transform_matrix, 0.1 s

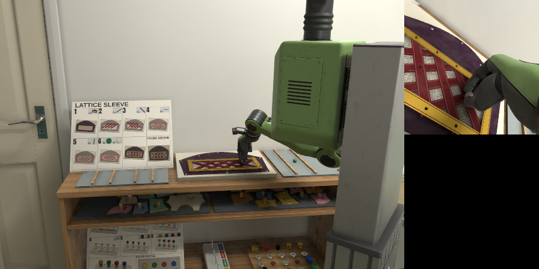R 453 -360 44, 2 -3 -100, 72 -69 4, 8, tips 15 35 125, 24 57 125, 6 59 126, -10 41 61. Base. Camera -272 849 548, 59 -76 -27, -79 -61 0
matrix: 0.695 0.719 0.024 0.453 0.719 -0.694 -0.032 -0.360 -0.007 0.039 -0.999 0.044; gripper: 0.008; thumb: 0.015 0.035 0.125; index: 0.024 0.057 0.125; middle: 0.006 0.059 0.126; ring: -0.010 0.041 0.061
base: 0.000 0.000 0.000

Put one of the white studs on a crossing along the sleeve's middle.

matrix: 0.695 0.718 0.024 0.453 0.719 -0.694 -0.033 -0.360 -0.007 0.040 -0.999 0.044; gripper: 0.007; thumb: 0.015 0.034 0.125; index: 0.024 0.058 0.125
